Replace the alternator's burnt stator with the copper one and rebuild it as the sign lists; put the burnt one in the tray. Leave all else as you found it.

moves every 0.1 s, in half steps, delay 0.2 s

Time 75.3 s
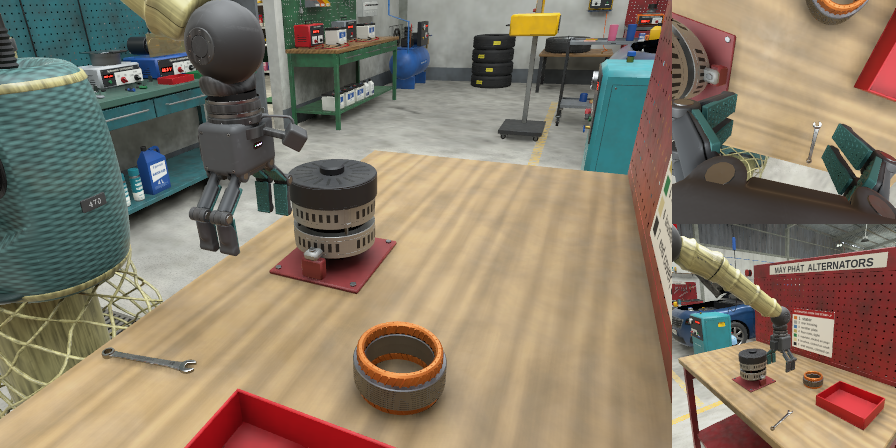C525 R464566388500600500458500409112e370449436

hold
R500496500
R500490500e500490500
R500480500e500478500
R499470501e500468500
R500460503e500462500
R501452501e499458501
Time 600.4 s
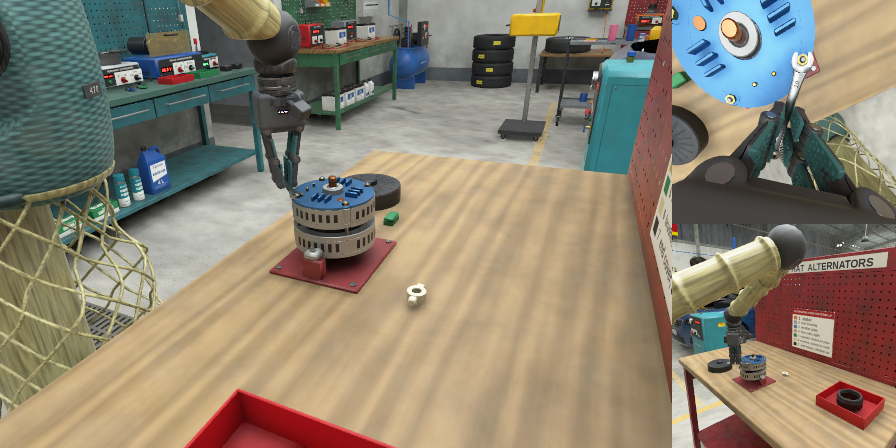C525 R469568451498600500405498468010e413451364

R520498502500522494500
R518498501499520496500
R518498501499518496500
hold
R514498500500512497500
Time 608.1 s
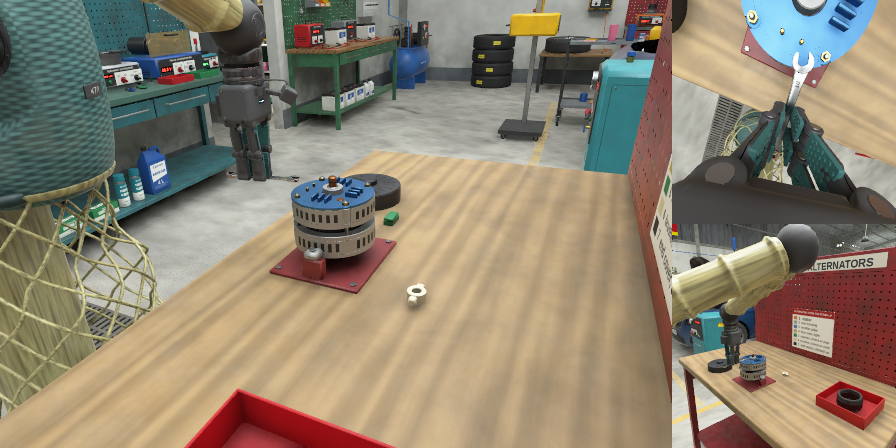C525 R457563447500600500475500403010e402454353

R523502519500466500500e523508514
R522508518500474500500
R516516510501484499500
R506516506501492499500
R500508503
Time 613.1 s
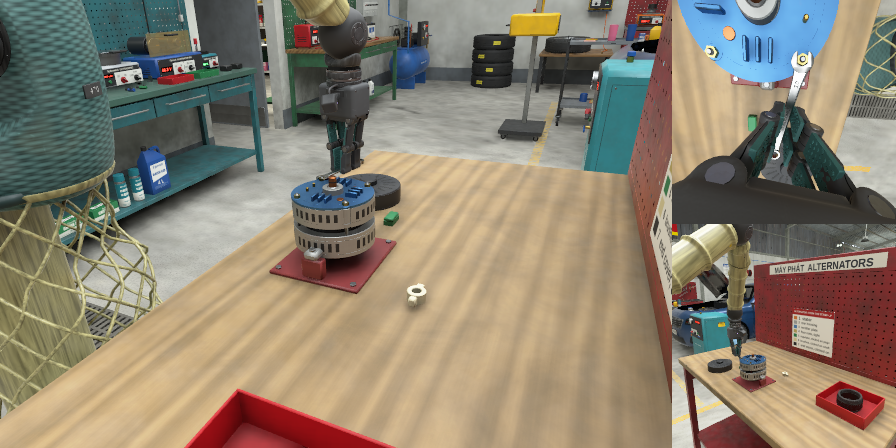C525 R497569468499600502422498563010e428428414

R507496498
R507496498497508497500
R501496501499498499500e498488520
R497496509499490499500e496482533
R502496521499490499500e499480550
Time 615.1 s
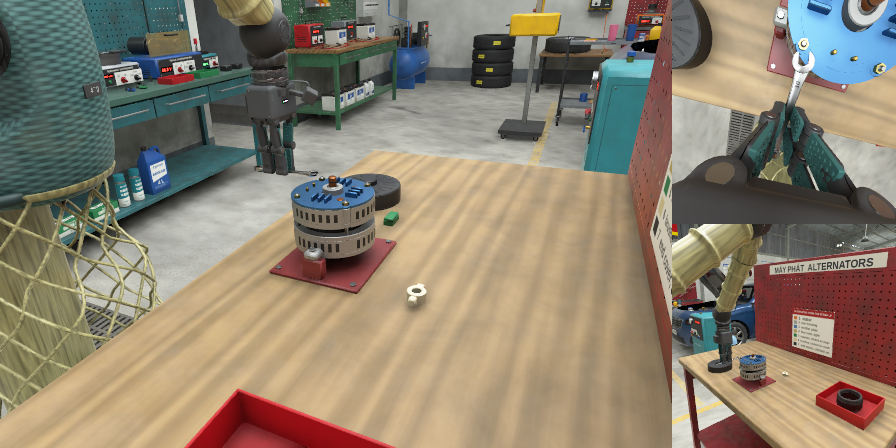C525 R464566461500600500461500408010e415426391

R498498482499476501500
R499498496500492500500
hold
hold
hold
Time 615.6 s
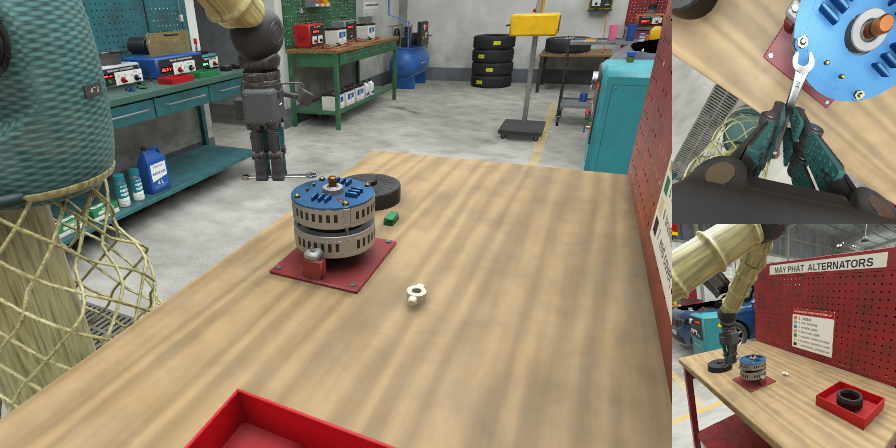C525 R462566454500600500490500400010e410431378

hold
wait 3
R508504500499496504500
R516508501500494508500
R523506502
R521502504e511514500
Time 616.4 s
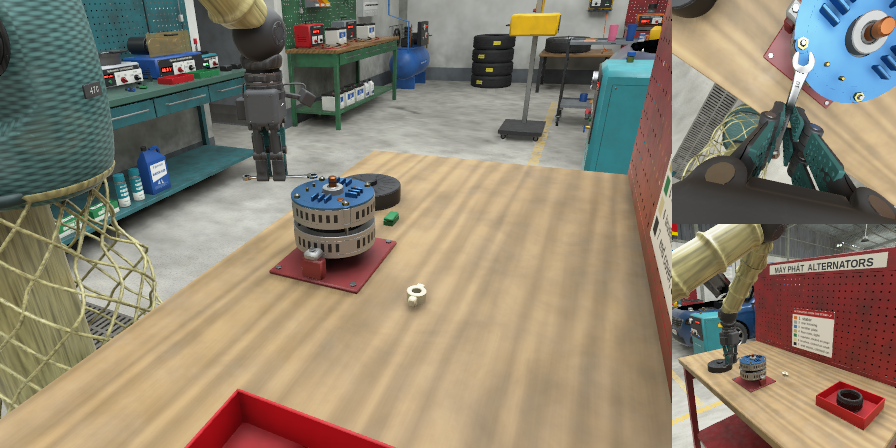C525 R464567454497600500493500400010e412433379

R514502505
R501502504
hold
hold
hold
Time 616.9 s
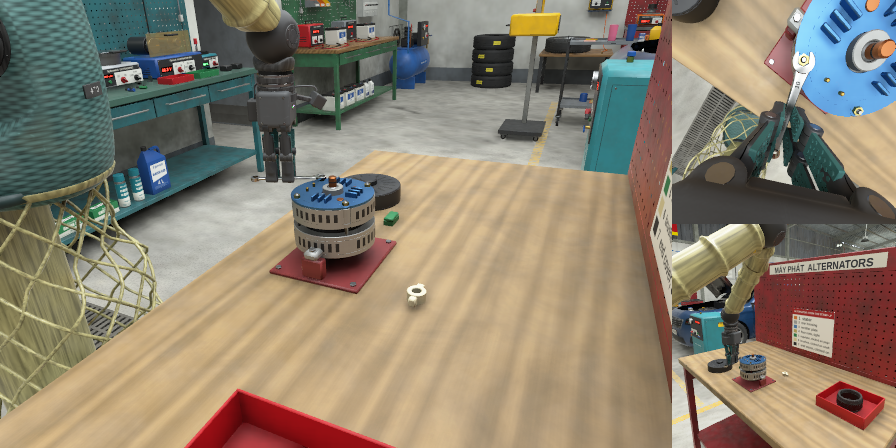C525 R467568454496600500493500400010e414434379

R502500510500510500500
R502500518500524500500
R503498525500534500500
R505498530501540499500e512488528
R509498534503548500500
R512498534503550500500
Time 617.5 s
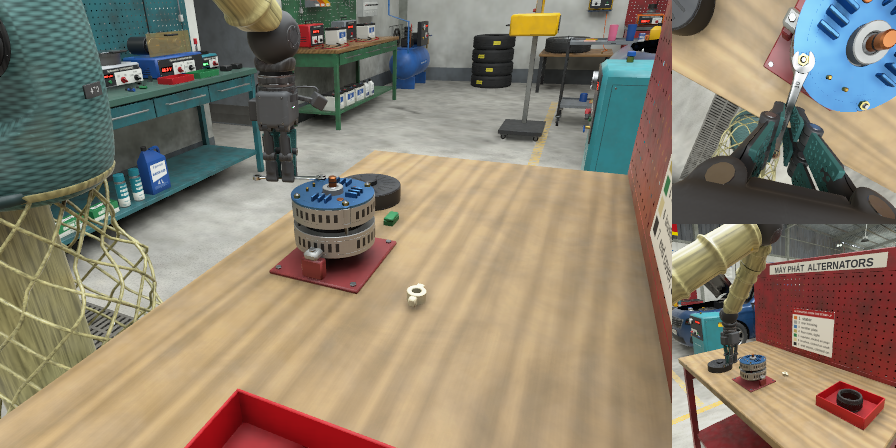C525 R467568457496600500480499402010e415432383

R512498531503546500500
R512498525503538497500
R507498518504524499500
hold
hold
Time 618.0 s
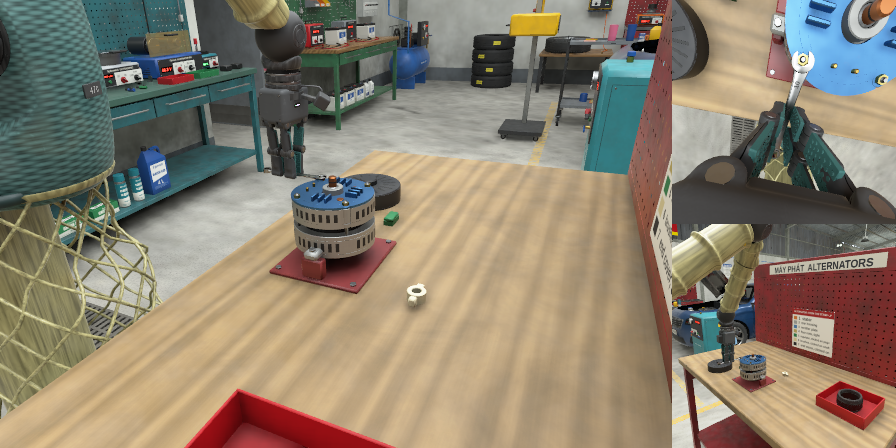C525 R469568463496600500448498415010e418428393

R504498510501510499500
R506498514501516499500e501500504
R509498517503522500500
R509496517504524499500
R510498518504524499500
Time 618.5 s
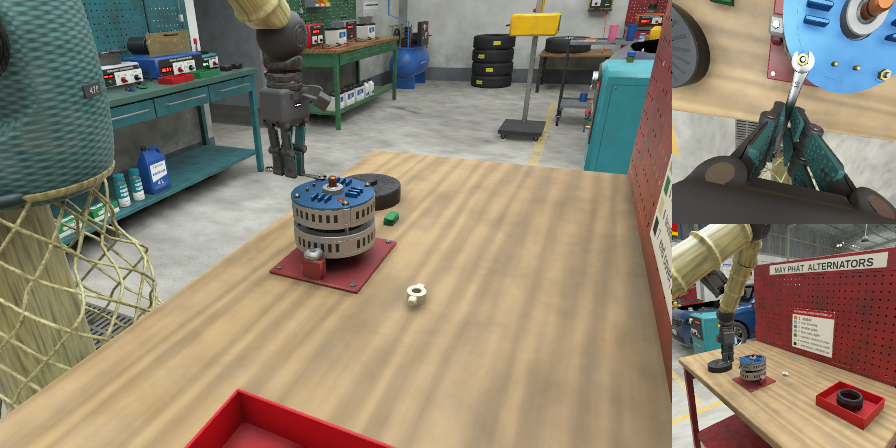C525 R470568464496600500442498418010e419428394

R510498518503526497500
R512498517501526499500
R512498517501524499500
R510498515503522497500
R512498514503520497500
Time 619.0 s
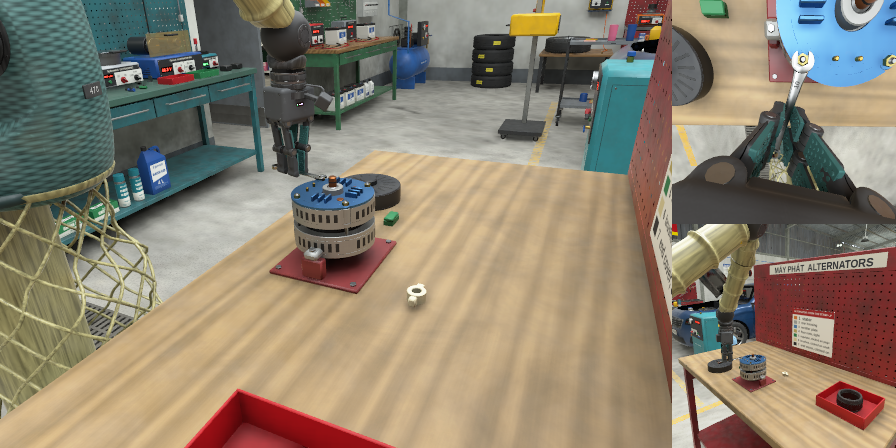C525 R471568466496600501431498428010e420427399

R512498514503520497500e501498504
R512498514503520497500e501498504
R512498514503520497500e502494510
R512498514503522497500e502494513
R512498514503522497500e500492514
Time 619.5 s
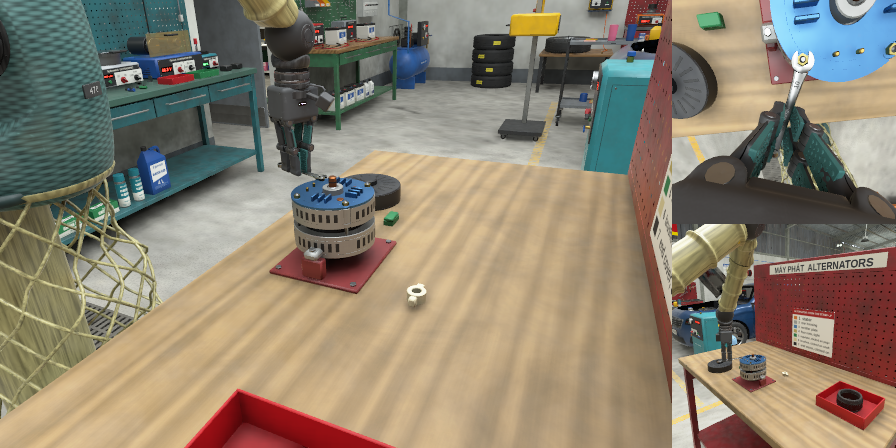C525 R473568467497600501423498436010e421426400

R513498512503522497500e500492514
R513498512503522497500e500494514
R513498512503522497500e500494514
R513498512503522497500e502492516
R513498512503522497500e502492516
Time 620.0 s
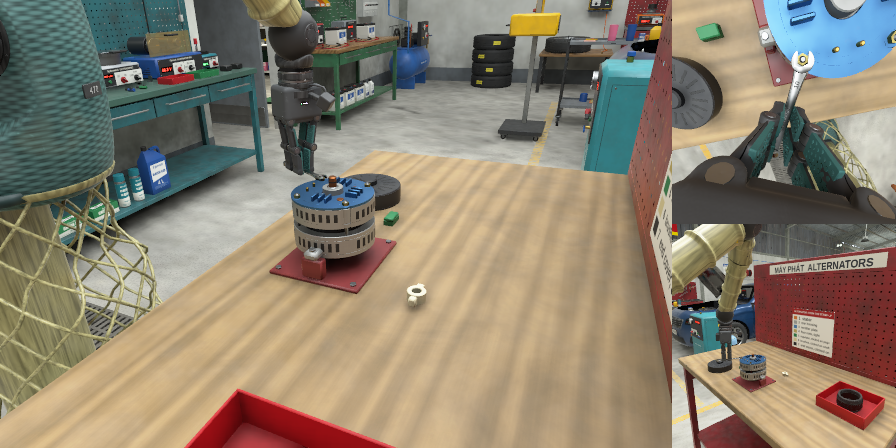C525 R474568469497600502416498445010e422426403

R514498511503522497500e500492517
R514498511503522497500e499494516
R514498511503522497500
R514498511503522497500
R516498512503522497500
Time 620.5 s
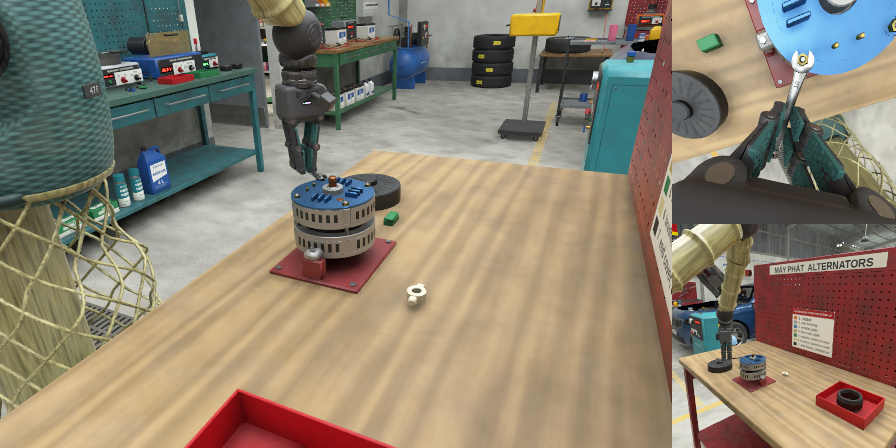C525 R476568470497600502411498455011e422425406

R517498511503524497500
R517498511503524497500
R516498510503522497500
R516498510503522497500
R516498510501524496500
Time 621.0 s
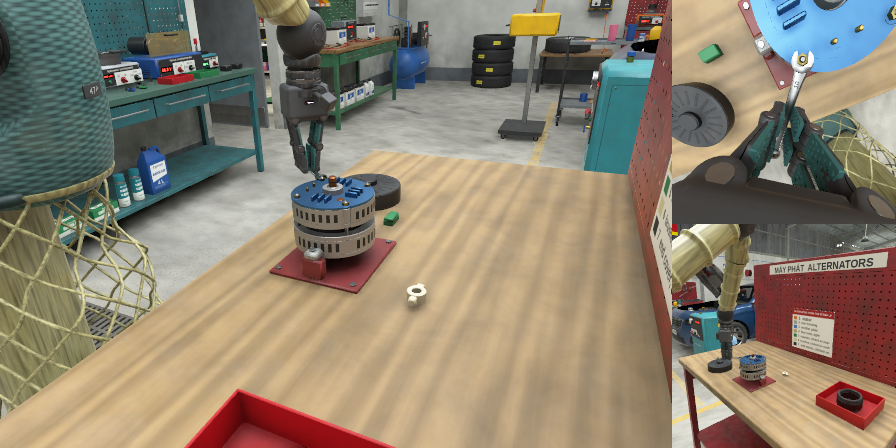C525 R478568471497600502406498465011e423424409

R517498508501524496500
R517498508503524497500e502496510
R517498508503524497500e502496510
R517498508501524496500e502494516
R501500501500498500500
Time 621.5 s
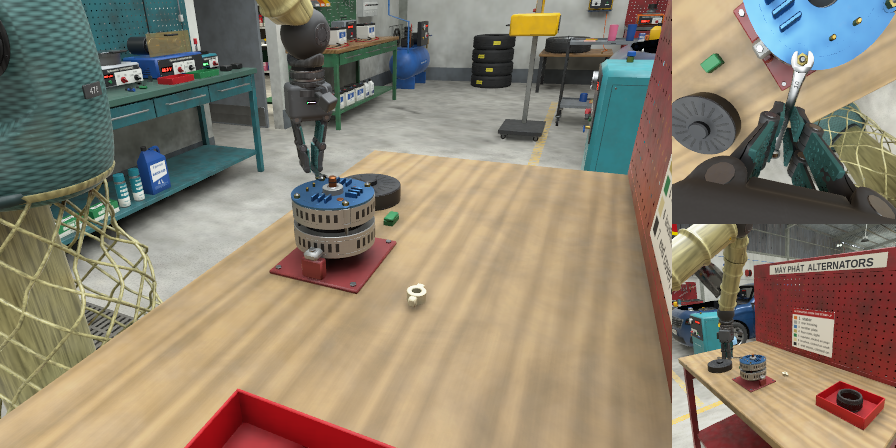C525 R480568471497600503403498475011e424424411

R499500501500494500500
hold
hold
hold
hold
